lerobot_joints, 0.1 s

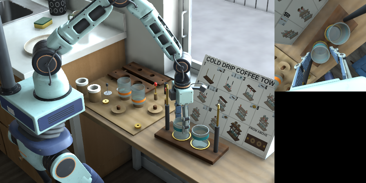R joints 34 47 -10 101 14 34 -23, 406 -333 824, 0 0 -100, -50 -87 0, 80. Torso joints 383. Base. Camera -690 -1292 1881, 57 63 -53, 73 -69 -4
{"j1.pos": 33.8, "j2.pos": 47.0, "j3.pos": -10.3, "j4.pos": 100.7, "j5.pos": 14.1, "j6.pos": 33.6, "j7.pos": -22.6, "grip.pos": 58, "t1.pos": 382.6, "forward.pos": 0.0, "left.pos": 0.0, "turn_left.pos": 0.0}

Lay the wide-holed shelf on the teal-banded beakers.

{"j1.pos": 33.5, "j2.pos": 45.6, "j3.pos": -10.6, "j4.pos": 101.1, "j5.pos": 13.8, "j6.pos": 34.7, "j7.pos": -22.4, "grip.pos": 58, "t1.pos": 382.7, "forward.pos": 0.0, "left.pos": 0.0, "turn_left.pos": 0.0}
